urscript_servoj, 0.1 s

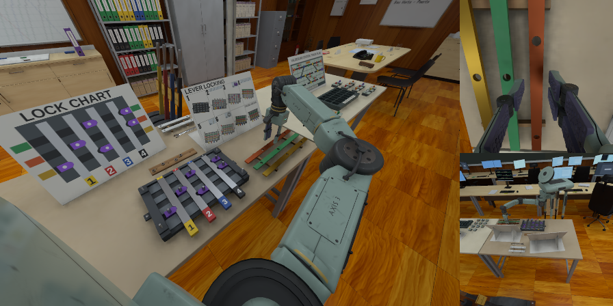R joints 22 98 -85 65 -85 98 -116, 851 118 60, 0 0 -100, 35 94 0, 35. Torso joints 621. Base. Camera 230 37 515, 65 32 -68, 44 -90 0
servoj([0.3855, 1.7130, -1.4837, 1.1323, -1.4796, 1.7125, -2.0257])
rq_move(181)
set_torso([0.621])
set_base([0.000, 0.000, 0.0000])

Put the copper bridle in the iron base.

servoj([0.3920, 1.6922, -1.4975, 1.1453, -1.4914, 1.6902, -2.0226])
set_base([0.000, 0.000, -0.0001])
